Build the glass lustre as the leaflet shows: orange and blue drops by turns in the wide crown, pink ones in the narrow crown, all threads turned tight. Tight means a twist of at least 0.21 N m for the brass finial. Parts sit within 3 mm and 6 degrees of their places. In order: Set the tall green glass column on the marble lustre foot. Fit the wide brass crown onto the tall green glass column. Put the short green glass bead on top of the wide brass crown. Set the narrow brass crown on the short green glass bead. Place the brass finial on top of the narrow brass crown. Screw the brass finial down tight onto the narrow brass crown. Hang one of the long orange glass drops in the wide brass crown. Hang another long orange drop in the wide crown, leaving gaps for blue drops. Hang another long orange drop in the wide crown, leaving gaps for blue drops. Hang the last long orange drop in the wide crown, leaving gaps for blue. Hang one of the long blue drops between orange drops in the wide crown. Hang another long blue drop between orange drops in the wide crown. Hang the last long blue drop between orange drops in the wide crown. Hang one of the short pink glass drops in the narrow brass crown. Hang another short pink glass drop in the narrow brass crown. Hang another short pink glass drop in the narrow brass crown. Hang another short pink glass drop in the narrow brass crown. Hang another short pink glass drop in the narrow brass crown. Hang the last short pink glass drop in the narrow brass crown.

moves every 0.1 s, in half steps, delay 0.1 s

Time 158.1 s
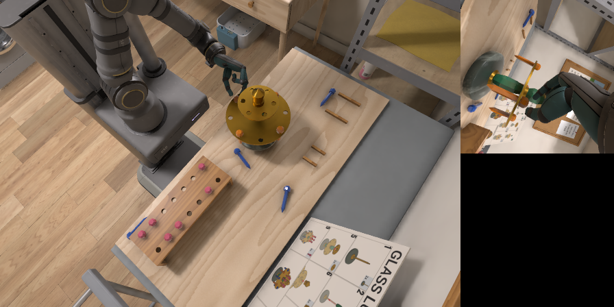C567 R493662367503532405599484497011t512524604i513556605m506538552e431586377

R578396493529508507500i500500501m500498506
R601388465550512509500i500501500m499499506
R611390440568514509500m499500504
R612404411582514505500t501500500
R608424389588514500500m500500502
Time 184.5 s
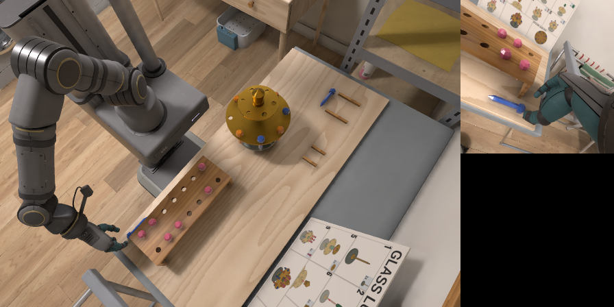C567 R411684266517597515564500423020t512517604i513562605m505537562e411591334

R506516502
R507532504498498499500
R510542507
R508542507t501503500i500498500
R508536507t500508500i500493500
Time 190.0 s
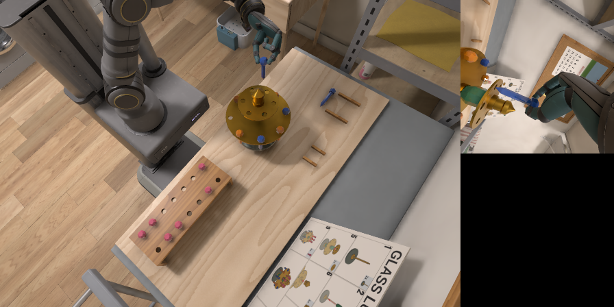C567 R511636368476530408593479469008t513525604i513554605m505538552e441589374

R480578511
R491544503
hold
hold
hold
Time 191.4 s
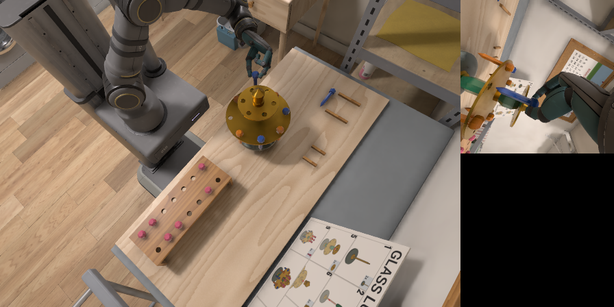C567 R507650370475530408593480468008t513525604i513554605m505538552e446593378

R501538496
R499552496502500501500
R499564497
R499562497
R501548498
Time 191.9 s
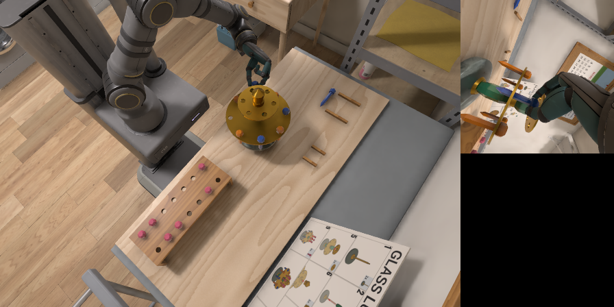C567 R507661370474530408593481468008t513525604i513554605m505538552e451597379

R499528497
hold
hold
hold
Rt500507498i500493498
R501498498500498500500t500502499i500498499
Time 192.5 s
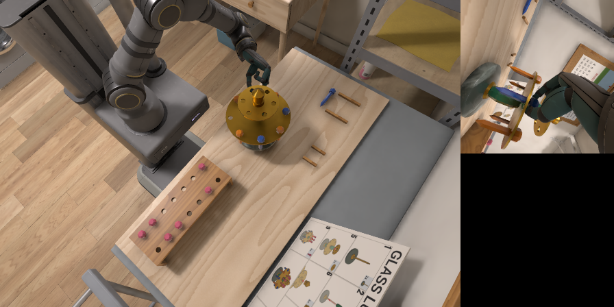C567 R507666370474530408593481468008t513525604i513554605m505538552e455599381

R501498498500500500500t500499500i500501500
R500498500t500499500i501501500
R504494514t500498500i500502500
R508490530t500498500i500502500
R513484544t500497500i500503500
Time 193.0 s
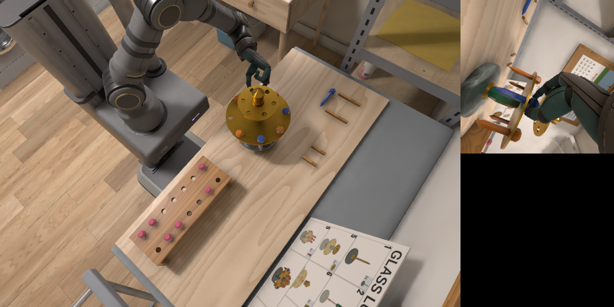C567 R507666371474530408593481468012t513523604i513556605m505538552e455600381

R513482546m500499504
R509486532t500498500i500502500m500498506
R503494516m500499507
Rt500499500i499501500m500500505
Rm500500504
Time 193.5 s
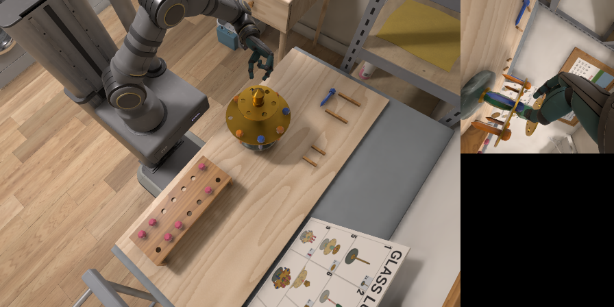C567 R510663379474530408593481468015t512520604i513559605m505536558e456602384

Rm500500502
Rm500500502 B500501500
B497507500
B492518500
B486531501
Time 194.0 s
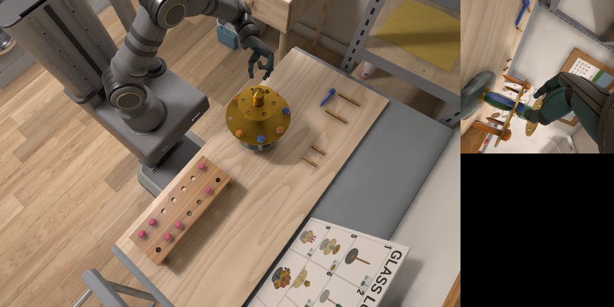C567 R510663380474530408593481468016t512519604i513560605m505536562e456602385

B480543501
B476552501
B474557501
B474558502
B475556502
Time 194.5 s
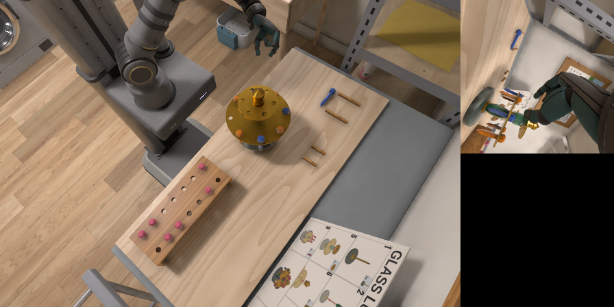C567 R516663404475530408593481468016t512519604i513560605m505536562e463602409

B478550501
B481542501
B486531501
B492518501
hold
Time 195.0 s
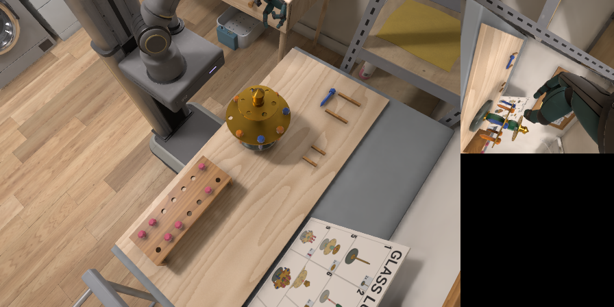C567 R523663431475530408593481469016t512519604i513560605m505536562e470602435

hold
hold
hold
hold
hold
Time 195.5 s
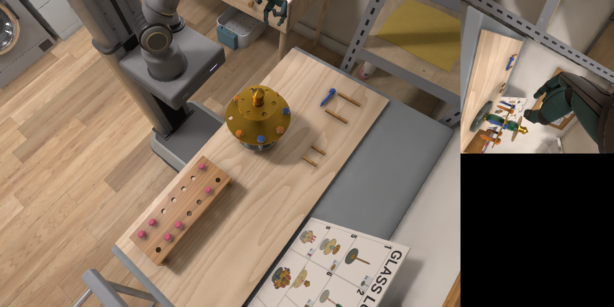C567 R524663432475530408593481469016t512519604i513560605m505536562e470602437

hold
R510504488t500497500i500502500
R522508476504500499500
R542516454513500498500
R558520434526502496500
R579524416544506493500
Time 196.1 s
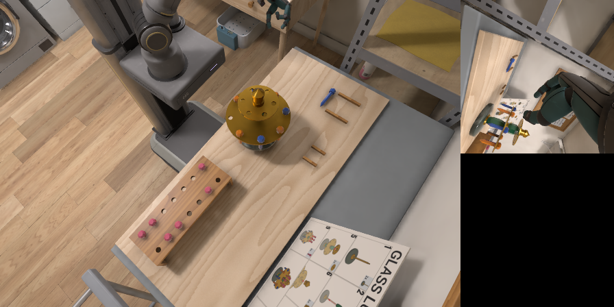C567 R527665429475532409593482468019t512517604i513561605m505536562e471602435

R595526404560512489500
R607528397567518485500
R611528394569524482500
R611532392563528480500
R607536391557528480500
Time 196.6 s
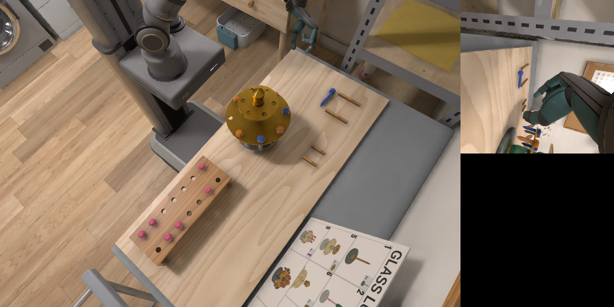C567 R548673409471569433587491452020t512517604i513562605m505536562e475602422

R600538395546524481500
R589538402536520484500
R568534423523512488500
R547530443513506493500
R526518470
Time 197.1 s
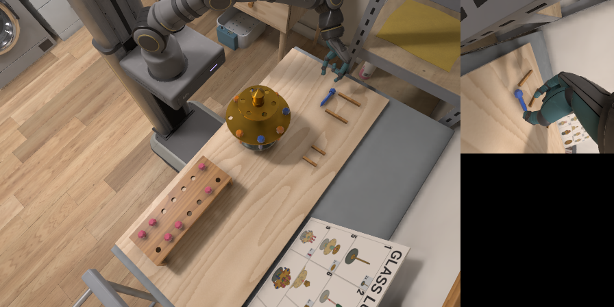C567 R569681388471589466576500435020t512517604i513562605m505536562e486616410

R510508487
hold
hold
hold
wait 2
R497498501
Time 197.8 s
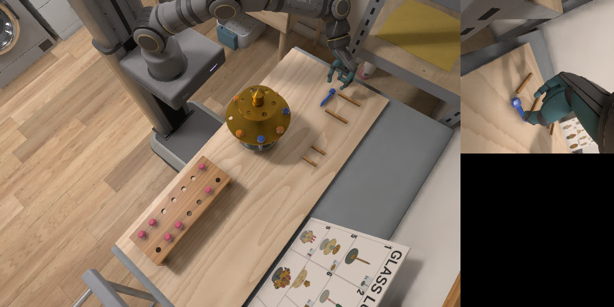C567 R573684384472591468576500435020t512517604i513562605m505536562e488621409

hold
hold
hold
R501516498500498500500
R501532498
R498542499
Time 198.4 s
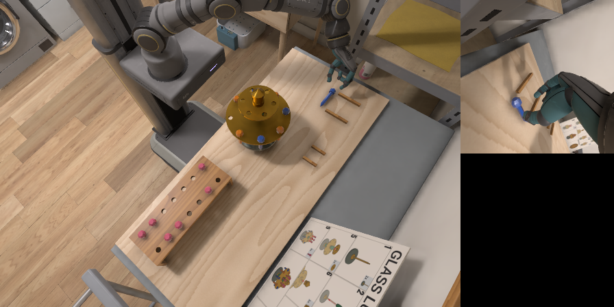C567 R573684385473591468576500435020t512517604i513562605m505536562e488621409

R498540499t500502500i500498500
R498534499t500507500i500492500
R499526497t500504500i500495500
R499514497t501504500i501496500m500500499
Rt500500501i500499500m500501500
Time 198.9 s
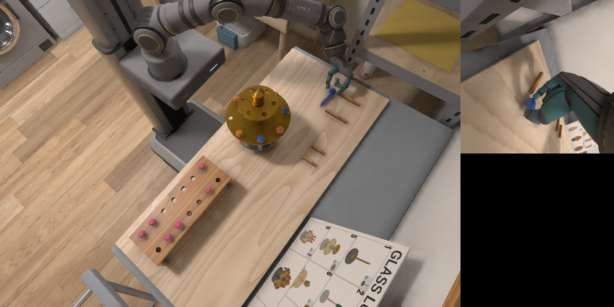C567 R573693385473590467576500436013t512521604i513556605m505536562e490624410

Rt500503500i500496500
Rt500503500m500500501
Rt500505500i500496500
Rt500501500i500498500
Rt501505499i501494498m500500498
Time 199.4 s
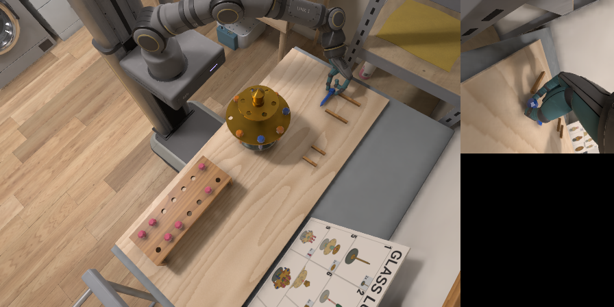C567 R573694385473590467576500435010t513523604i513554606m505537563e490624410

R499498497m500500497
R499484497t501504499i501496499e497494491
R499462497t500504499m500500497
R491428495503500499500
R482402492504500499500m500500497
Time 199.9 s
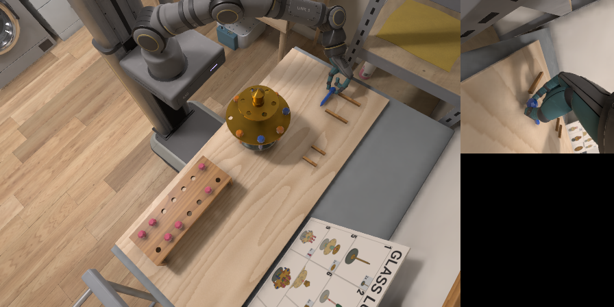C567 R573691385473590467576500435009t513523604i513554605m505537560e489623408

R461376486513502493500
R441362480520504489500i500495499
R422358469531508480500t500505498i500494498m500500498
R408364465539510475500t501507498i501493498
R397374462545512470500i501493498m500500498
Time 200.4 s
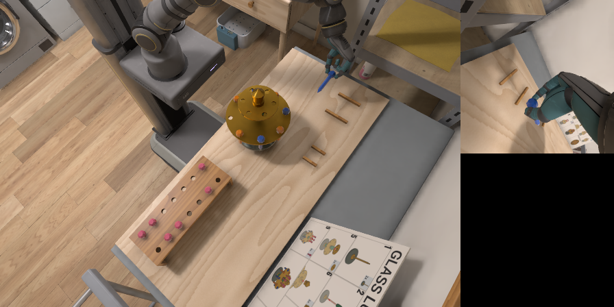C567 R564665382478595478575502434009t513523604i513553605m506537556e475603404

R389382459546512466500t500509498i501492498m500501498
R383394457546514466500t500510497i501491497
R380406456545514464500m500501498
R382422457540512464500t501510498i502490497
R382432457537510461500
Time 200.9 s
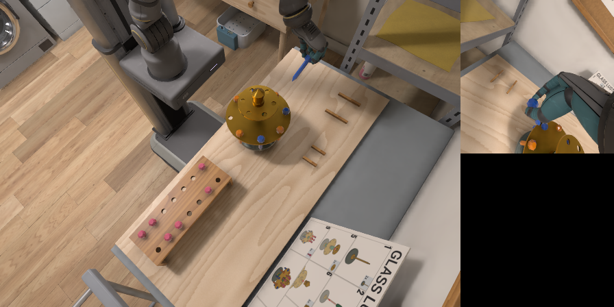C567 R540640374503599513570507429009t512524604i513553605m506538553e443585407

R376442453538510458500
R367450450540510452500
R355464442543508449500
R353484435543508444500
R363518430540504445500
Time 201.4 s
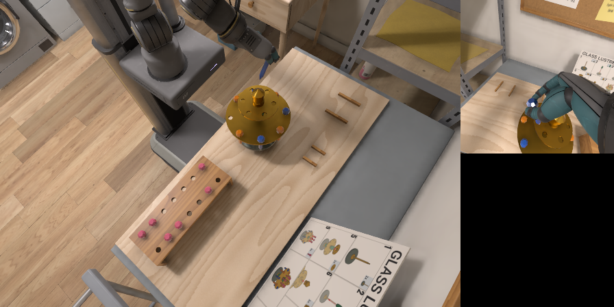C567 R512627365537584539566506426009t513524604i513553605m506538553e426584424

R380552427535502448500
R413588429527500460500
R444604437520500471500
R474598454512500483500
R490576472
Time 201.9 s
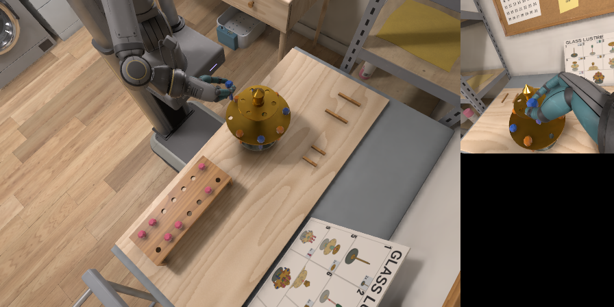C567 R489638351563554556567501425009t513524604i513553605m506538553e428583413

R500544487
hold
Rt502509498i501492498
Rt502505499i500495499
Rt502504499i500496499m500499502
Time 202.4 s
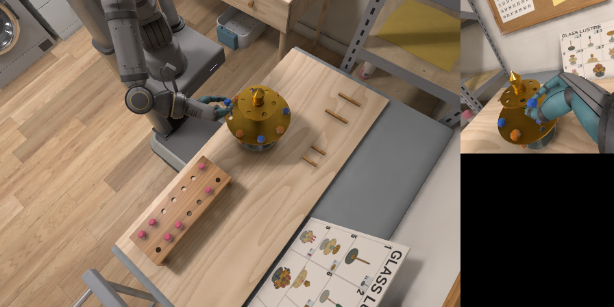C567 R488648347565550558566500425009t513524604i513553605m506538553e432584403

Rt501504499
Rt500504499m500499503
hold
R501500498
hold
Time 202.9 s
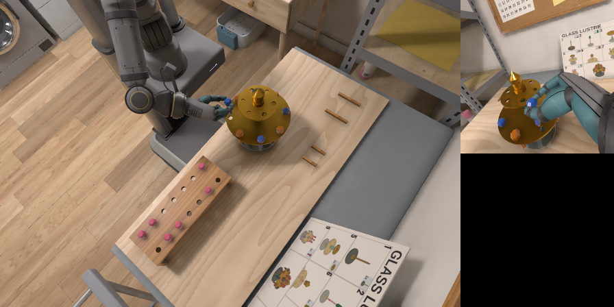C567 R488648347565550558566500425009t514524604i513554605m506537556e432584403

hold
R501512498
R501526498499500502500
R501538498
R501542498
R500556500
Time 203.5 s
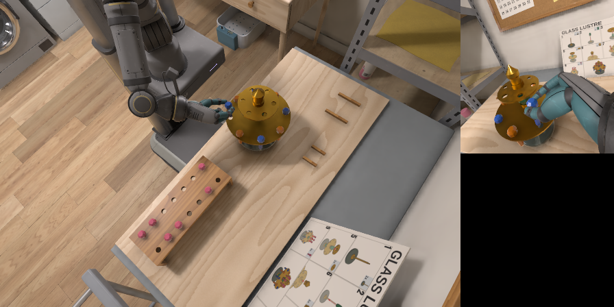C567 R488653347564551557567500425009t514524604i513554605m506537556e433585401

R500568500
R500566500
R501552498t500505499i501494499
R501528498t499506498i501493498
Rt499504499i500495499
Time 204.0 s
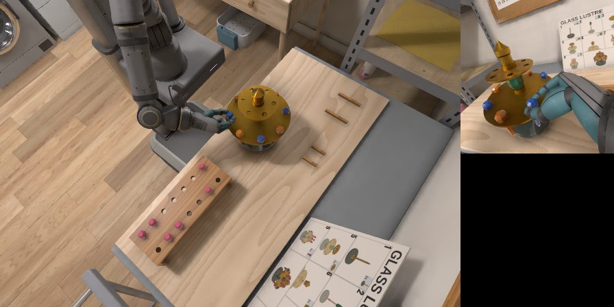C567 R488666347564551557567500425009t513524604i513553605m506537556e437588393

R500502500
hold
hold
R501498498500498500500t501503499i501496499
Rt500501500i500499500
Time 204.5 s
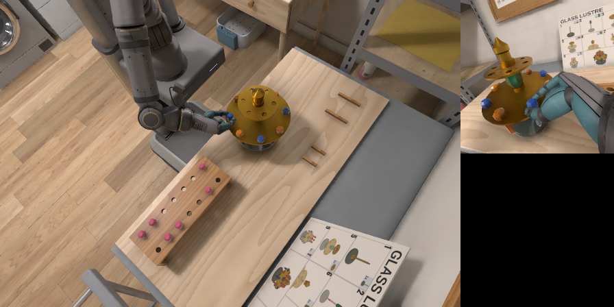C567 R488667347564551557566500425009t513524604i513553606m506537556e438588392

Rt500499500i500501500
R500496500t500499500
R495486494500502500500t500498500i500502500
R488474490t500501500i500499500
R479458481t500498500i500503500
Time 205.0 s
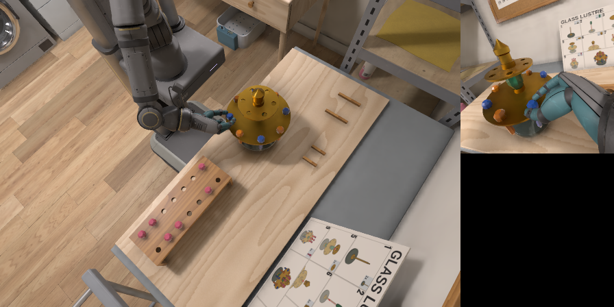C567 R487665347564551558567500425012t513522604i513555606m506537556e437588392

R474450471499498502500t500495500i500507500m500500502
R463454451489496515500
R458470432477492533500m500500505
R455498410458490554500
R454520398441492568500m500500504
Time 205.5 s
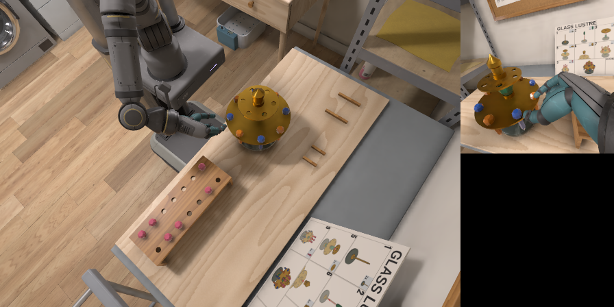C567 R479657337555563554569502427019t512517604i513562606m506536560e435587395

R453532395434498570500
R452532405435506561500
R457528424454508540500
R465524445474506521500
R479516468
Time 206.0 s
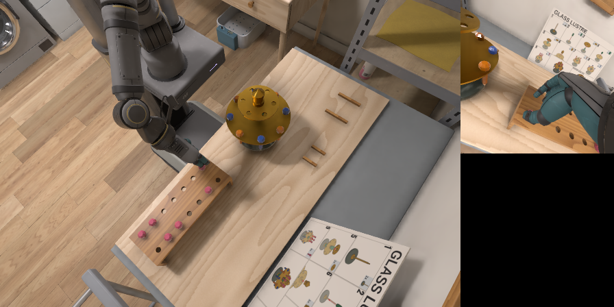C567 R468664315519596519567501426020t512517604i513562606m506536562e437587395

R492508485497502503500
R499502497
hold
hold
R502516501498500499500
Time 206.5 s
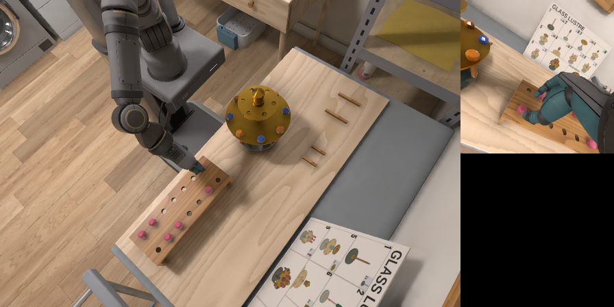C567 R466666312517597517567501425020t512517604i513562606m506537562e437588393

R503532503
R505544504
R505542504t500503500i500496499
R503534503t500508500i500493499
R503524503t500510500i500494500
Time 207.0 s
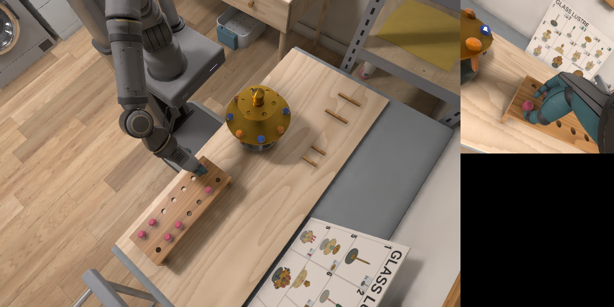C567 R466673313518597516567500425018t512518604i513560605m506537562e438589391

R502514501t500504500i500496500
Rt500503500i500496500
Rt500500499i500498500
Rt501505499i501495499m500500499
Rt501509498i501492498m500500497
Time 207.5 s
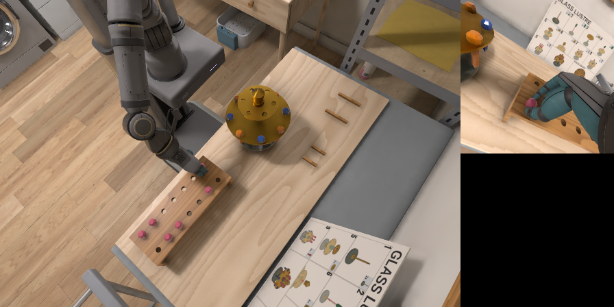C567 R467676313518597516567500425009t512524604i513555605m506537562e439589389

Rt501510497i501490497
Rt501511497i501490497m500500497
R500498500i502490497m500500497
R500484500
R500464500m500500497
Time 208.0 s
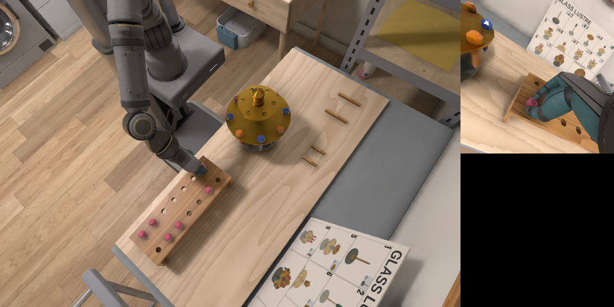C567 R467676313518597516567500425007t513526604i513554605m506537558e439589389

R501436498
R504416501
R515406511498500499500m500500498
R530408526497496497500
R555408546495490496500
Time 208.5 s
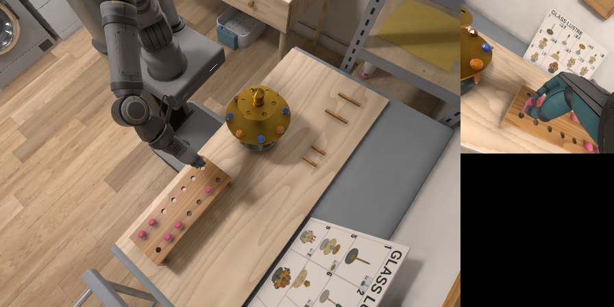C567 R468660314518597515567500425007t513526604i513554605m506537555e436586396

R577406562495486494500m500501498
R596412574499486496500
R605422579503488499500
R607440581506492502500
R600454577506496502500
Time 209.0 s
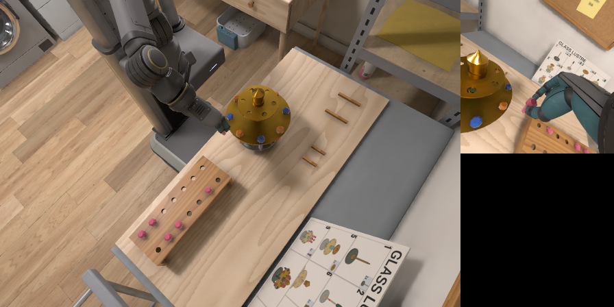C567 R487641329519597515573497432008t513526604i513554605m506538552e431583409

R581472563506498500500
R557484545504500499500
R532494525
hold
hold
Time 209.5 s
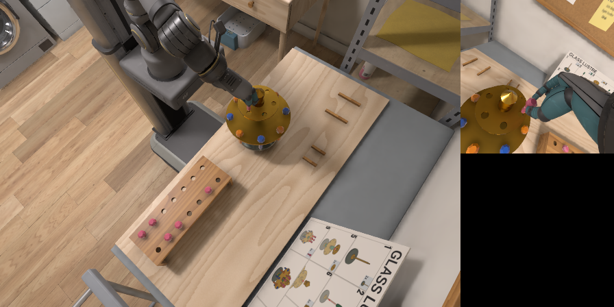C567 R501635341518597519574499432008t513526604i513554605m506538552e430583413

hold
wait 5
R499510497497500503500
R499520497496500505500
R501528498496500505500
R501530498
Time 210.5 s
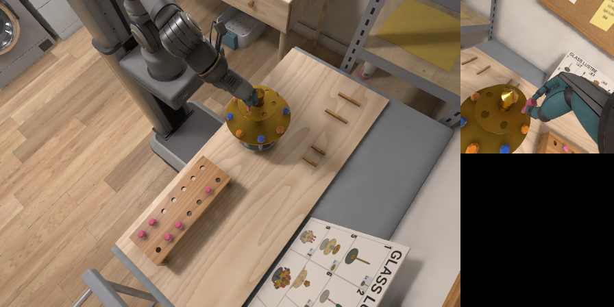C567 R501637341517597517574500432008t513526604i513554605m506538552e430583413

R501538498
R501544498
R501544498
R500536500
R498522499
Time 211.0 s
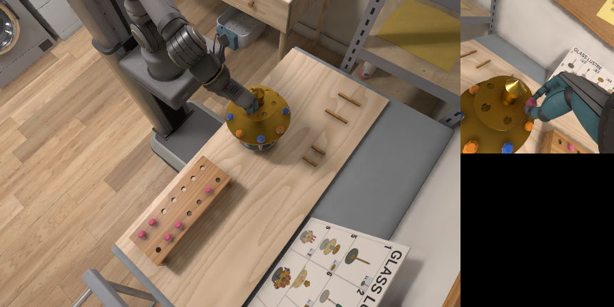C567 R501646341516597517574500433008t513526604i513554605m506538552e431583412

hold
hold
hold
R501498498500498500500t501508498i500492498
Rt500503499i500497499
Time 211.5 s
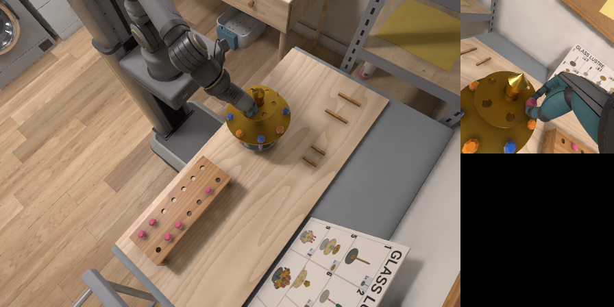C567 R501649341516597517574500432008t513526604i513554605m506538552e431583412

Rt500499500i500501500
R501496498500502500500t500499500i501501500
R497482495t500498500i501502500
R495464490t501500500i500499500
R490450484t500497500i500502500
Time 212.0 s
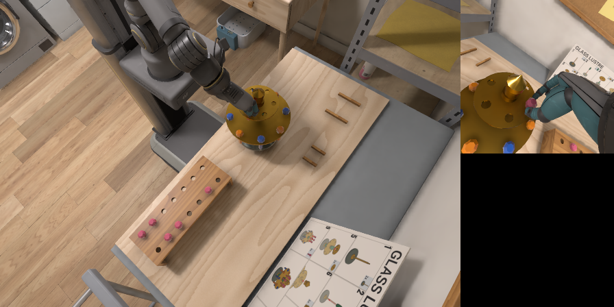C567 R501647341516597517574500432011t513524604i514557605m506538552e431583412

R486452477t500494500i500505500m500499504
R480480456499498502500i500505500m500499505
R471518432501494503500t500496500m499500506
R458550401501488503500t500498500i499502500m499500505
R445566380504484501500m500500505
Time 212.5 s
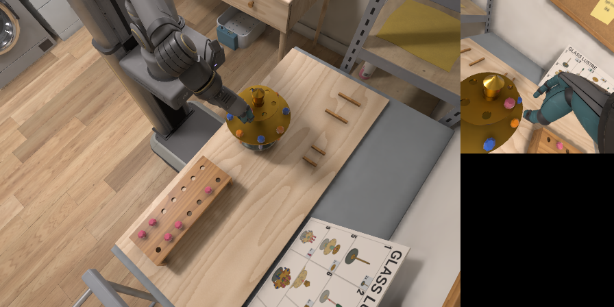C567 R496642332514597517575501434018t513518604i513561605m505537558e433583409

R434572368504482499500
R425574370503484497500
R418574380502486494500
R413572395500490494500
R424562422
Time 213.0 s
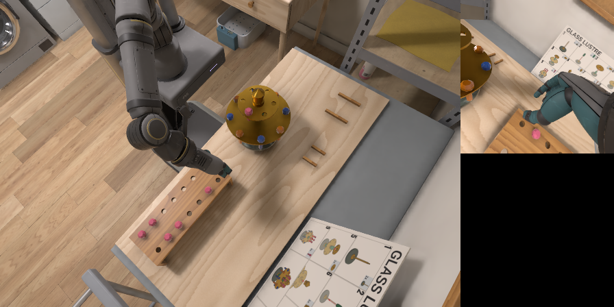C567 R480658304513597522583501444019t513517604i513562605m506537562e442593384

R443548447
R470526474
R488510490
R499500497
hold
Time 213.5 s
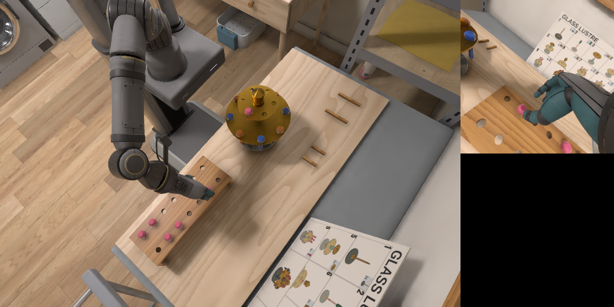C567 R471666295514597522584500445019t513517604i513562605m506537562e440601372

hold
R500500500501500498500
hold
R501508503
R505524504
R506536506
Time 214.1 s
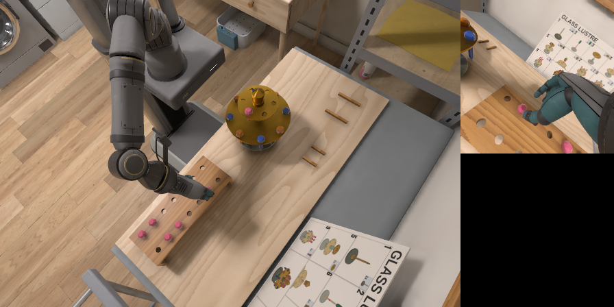C567 R471667295515596522584499445019t513517604i513562605m506537562e440601372

R506542506
R505538506500502500500t500505500i500494500
R503530503t500510500i500489500
R501518503t500504500i500496500
R500508500t500499500i500498500
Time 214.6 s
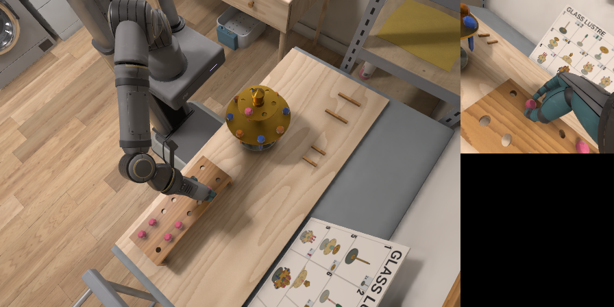C567 R472675296515596522583499444010t513523604i512555606m506537562e441602371

R500504500t500500499i500497499
Rt501505499i501492498m500500499
Rt501510498i502489497m500500497
Rt501510498i502490497
Rm500500497
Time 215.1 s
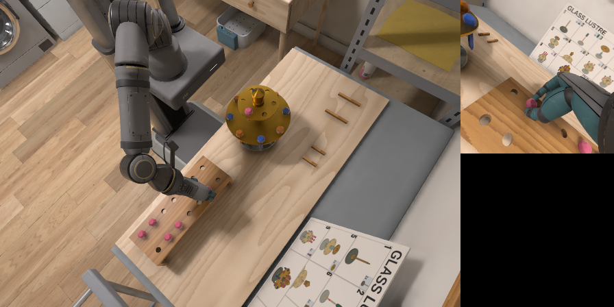C567 R472676296515596522583499444008t513524604i513552605m506537560e441603370

Rm500500497
hold
Rm500500497
R501498503
hold
Rm500500498
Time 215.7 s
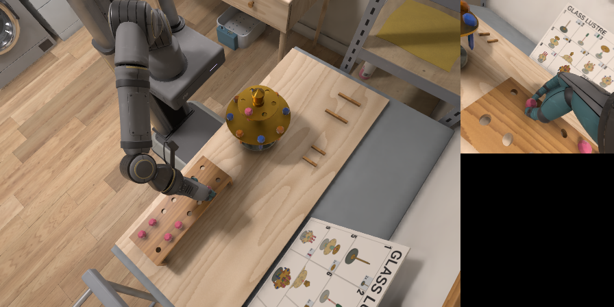C567 R472676296515596522583499444008t513524604i514552605m506537556e441603370

hold
hold
R500482500m500501499
R500462500
R500434500
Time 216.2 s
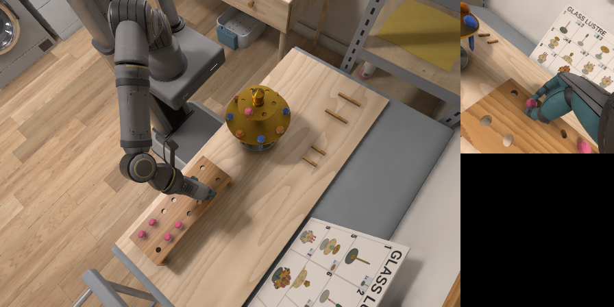C567 R472674296515596522583499445009t513524604i514552605m506537553e441602371

R503418503
R514418515501496498500
R532428531501490498500
R556430555499470496500
R573424575497446495500
